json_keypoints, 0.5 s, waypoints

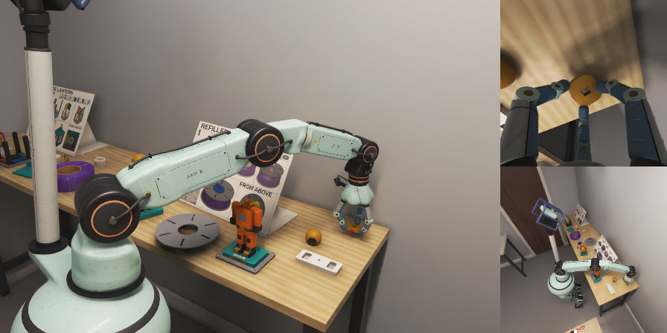R 665 -201 890, 4 -2 -100, 71 -70 4, 45, tips 0 -32 146, 25 15 146, -27 16 146. Base. Camera -342 -753 1550, 65 65 -39, 71 -70 1
{"arm": {"points": [660.3, -199.3, 1009.4, 641.8, -178.5, 888.2, 688.1, -224.4, 890.8], "thumb": [0.0, -32.2, 146.2], "index": [24.7, 14.6, 146.2], "middle": [-26.5, 15.8, 146.1]}, "base": [0.0, 0.0, 0.000]}

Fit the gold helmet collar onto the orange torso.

{"arm": {"points": [557.0, -151.7, 1077.3, 556.0, -139.2, 955.4, 590.5, -175.1, 961.7], "thumb": [0.0, -25.1, 144.2], "index": [15.4, 9.4, 142.7], "middle": [-16.3, 9.2, 142.6]}, "base": [0.3, -0.1, 0.000]}
